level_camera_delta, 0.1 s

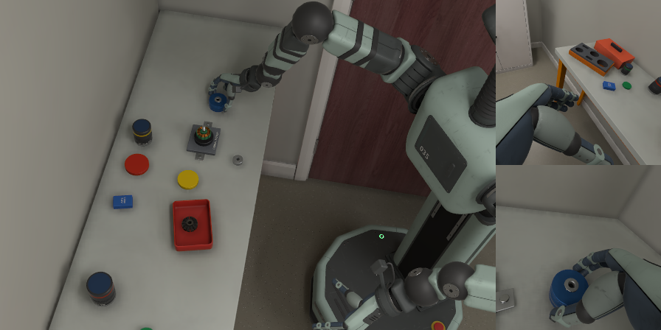R -6 1349 1131, -39 89 -25, -53 1 85, 58, tips 13 3 105, 20 73 105, 5 73 105, -8 34 55. L 227 1176 457, -67 54 51, 38 -34 86, 81, tips 13 10 103, 18 -89 104, 3 -89 105, -11 -90 102. Base. Camera 2233, 5 83 56, 100 -6 0

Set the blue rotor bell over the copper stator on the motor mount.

R501502500500500500492t500504500i500495500m500495500r500500500 L500500500500500500500 B500500500
